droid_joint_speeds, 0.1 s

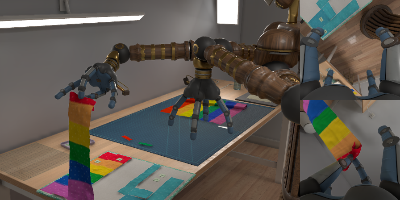R joints -65 100 105 44 131 62 103, 711 584 429, 12 86 -49, 7 48 87, 0, tips 0 4 177, 116 0 177, 0 23 176, -116 0 177. L joints 105 90 -67 147 -71 102 -46, 318 439 341, 0 0 -100, 0 -100 0, 195, tips 0 110 179, 110 0 179, 0 -110 179, -110 0 179. Torso joints 434. Camera 79 1729 787, 31 -91 -26, -95 -33 2

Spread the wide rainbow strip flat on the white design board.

[0.00, 0.00, 0.00, 0.00, 0.00, 0.00, 0.00, 1.00, 0.000, 0.000, 0.000, 0.000, 0.000, 0.000, 0.000, 0.000, 0.000, 0.000, 0.000, 0.000, 0.00, 0.00, 0.00, 0.00, 0.00, 0.00, 0.00, 0.00, 0.000, 0.000, 0.000, 0.000, 0.000, 0.000, 0.000, 0.000, 0.000, 0.000, 0.000, 0.000, 0.000]
